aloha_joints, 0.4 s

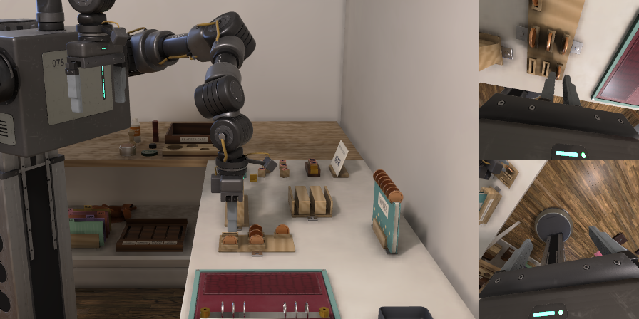R joints 135 28 -90 131 -77 44 -162, 353 -160 342, 0 0 -100, 0 -100 0, 110. L joints 103 -6 -124 75 -59 21 -155, 561 8 61, 0 0 -100, 52 -85 0, 16. Torso joints 690. Camera 1223 -1036 570, -50 82 -28, 85 52 0
[1.799, -0.107, -2.156, 1.311, -1.027, 0.368, -2.707, 0.15, 2.359, 0.488, -1.572, 2.282, -1.350, 0.762, -2.828, 1.00, 0.690]

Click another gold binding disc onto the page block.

[1.757, -0.112, -2.177, 1.292, -1.006, 0.340, -2.714, 0.15, 2.359, 0.488, -1.571, 2.283, -1.350, 0.762, -2.827, 1.00, 0.690]
